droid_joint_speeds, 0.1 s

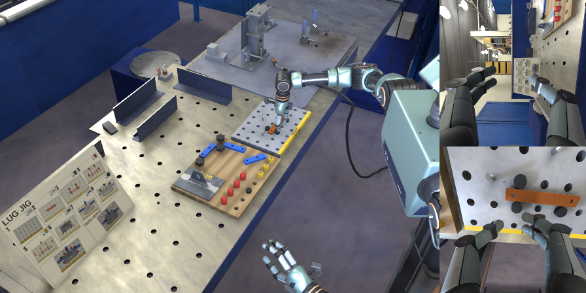R joints -6 68 84 68 -82 105, 390 -597 68, -1 -1 -100, -36 -93 2, 30, tips 0 -24 145, 12 23 147, -12 23 146. L joints -15 42 116 124 -32 -85, 501 200 256, 65 -76 2, 5 2 -100, 55, tips 0 37 145, 12 -35 146, -12 -35 146. Torso joints 927. Base. Camera 589 884 1283, 4 -74 -67, -100 -3 -3

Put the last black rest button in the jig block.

[0.43, -0.68, 0.47, -0.67, -0.57, -0.56, 0.76, 0.000, 0.000, 0.000, 0.000, 0.000, 0.000, 0.000, 0.000, 0.000, -0.01, 0.02, 0.00, 0.04, 0.01, -0.03, 0.56, 0.000, 0.000, 0.000, 0.000, 0.000, 0.000, 0.000, 0.000, 0.000, 0.000, 0.000, 0.000, 0.00]
